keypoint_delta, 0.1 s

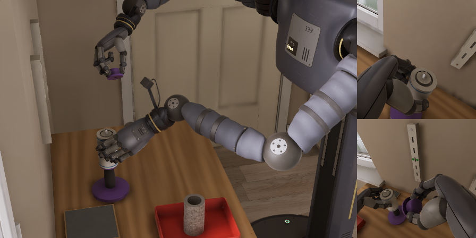R -186 766 1485, 21 74 -64, -93 -5 -36, 25, tips 15 26 124, 24 65 126, 6 67 125, -10 41 60, -22 40 55. L -192 899 1305, -66 63 40, 52 0 86, 54, tips 15 -12 125, 21 -81 126, 4 -82 126, -12 -76 122, -27 -77 109. Base. Camera 1067, 0 53 85, 100 0 0

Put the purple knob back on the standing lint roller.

R493493473496514521528515523t500505499i500497499m500497499r500500499l500500500 L500508500503498507494498493t500504500i500496500m500496500r500490500l500492500 B500500500
